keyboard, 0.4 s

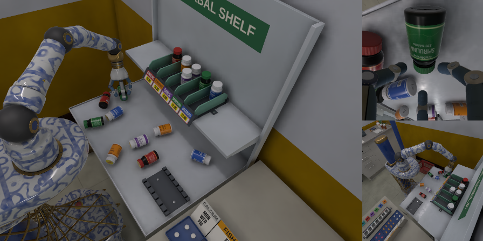R -256 934 973, 11 94 -33, 97 -17 -17, 58, tips 0 -37 147, 31 18 147, -33 19 147. Base. Camera 1728, 4 76 65, 100 -5 0

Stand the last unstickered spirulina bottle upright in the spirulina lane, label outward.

> d2 f18 s2
